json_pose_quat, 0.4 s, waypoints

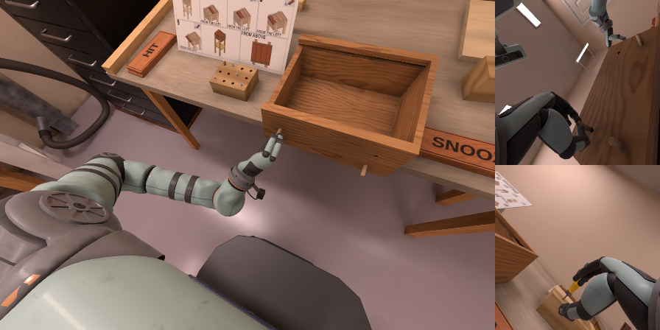R 568 -275 869, 68 19 -71, 68 18 71, 43, tips 13 12 105, 18 67 106, 4 67 105. L 439 128 799, 100 -4 6, 7 50 -86, 0, tips 15 -29 90, 16 -46 92, 5 -37 59. Base. Head 27 50. Camera 220 35 1180, 30 29 -91, 43 -89 -15
{"right": {"position": [0.568, -0.275, 0.869], "rotation": [0.231, 0.565, 0.731, 0.305], "gripper": 0.043, "thumb": [0.013, 0.012, 0.105], "index": [0.018, 0.067, 0.106], "middle": [0.004, 0.067, 0.105]}, "left": {"position": [0.439, 0.128, 0.799], "rotation": [0.622, -0.330, 0.601, -0.378], "gripper": 0.000, "thumb": [0.015, -0.029, 0.090], "index": [0.016, -0.046, 0.092], "middle": [0.005, -0.037, 0.059]}, "base": [0.000, 0.000, 0.000], "head": [0.471, 0.872]}

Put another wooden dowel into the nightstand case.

{"right": {"position": [0.567, -0.274, 0.869], "rotation": [0.232, 0.564, 0.731, 0.306], "thumb": [0.013, 0.011, 0.105]}, "left": {"position": [0.448, 0.127, 0.799], "thumb": [0.016, -0.031, 0.090], "index": [0.016, -0.043, 0.092]}, "head": [0.470, 0.871]}
